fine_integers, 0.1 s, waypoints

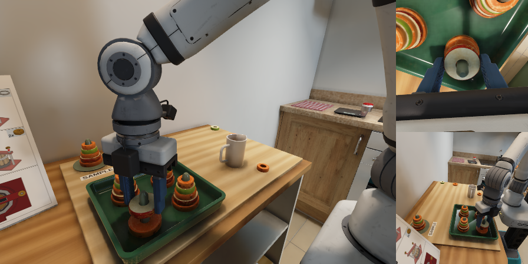R 382 385 72, -1 0 -100, -87 -49 1, 52. Base. Camera 120 501 306, 69 -63 -34, -66 -75 4
38202,38482,7178,27093,-15750,-60,5161,0,0,0

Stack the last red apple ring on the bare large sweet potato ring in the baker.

38208,38487,4957,27119,-15750,-71,4960,-56,-6,7
